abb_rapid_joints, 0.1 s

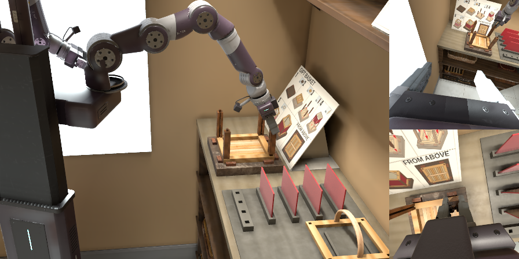R joints 64 73 -14 88 158 -8 -152, 307 -711 1006, 14 -40 -90, -94 -34 0, 21. L joints -14 -12 63 118 124 51 10, 335 -29 1169, 37 -75 -54, -90 -44 -1, 94. Torso joints 900. Base. Camera -1215 -792 1762, 87 21 -45, 24 -97 0
T_ROB_R: MoveAbsJ [63.6,73.2,-13.5,87.9,157.6,-7.8,-152.0], vmax, fine, tool0;
T_ROB_R: g_MoveTo 21.1;
T_ROB_L: MoveAbsJ [-13.8,-11.8,63.3,118.0,124.1,51.0,9.7], vmax, fine, tool0;
T_ROB_L: g_MoveTo 94.0;
Set_torso [899.7];
Set_base [0.0,0.0,0.0];

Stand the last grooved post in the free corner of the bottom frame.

T_ROB_R: MoveAbsJ [63.5,74.0,-13.4,87.2,156.6,-7.5,-151.0], vmax, fine, tool0;
T_ROB_R: g_MoveTo 0.2;
